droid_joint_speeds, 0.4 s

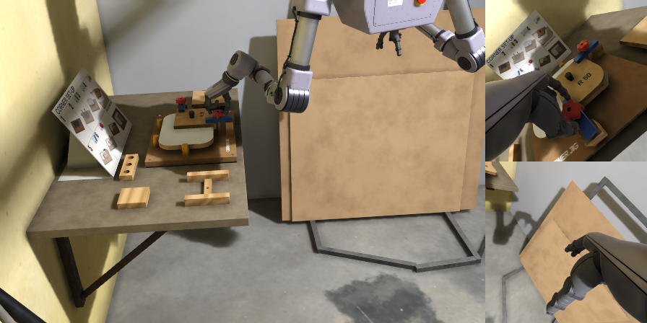R joints -16 25 135 18 -79 13, 384 -324 207, 0 -1 -100, 100 8 0, 96, tips 15 -12 123, 26 105 124, 5 106 126, -11 40 66, -27 38 59. L joints -11 16 105 -18 -78 67, 380 438 91, 0 0 -100, -49 -87 0, 29, tips 15 -16 124, 23 -77 126, 5 -44 74, -11 -40 66, -27 -38 59. Torso joints 658. Base. Camera -1295 975 876, 81 -30 -50, -38 -93 -5

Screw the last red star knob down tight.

[0.00, -0.01, 0.00, 0.00, 0.00, 0.00, 0.00, 0.000, 0.000, 0.000, 0.000, 0.000, 0.000, 0.000, 0.000, 0.000, 0.000, 0.000, 0.000, 0.000, 0.000, 0.000, 0.37, -0.25, -0.36, -0.40, -0.68, 0.86, 0.76, 0.000, -0.012, 0.002, -0.001, 0.015, 0.000, 0.000, 0.000, 0.000, 0.000, 0.000, 0.000, 0.000, 0.000, 0.000, 0.000, 0.000, 0.000, 0.000]
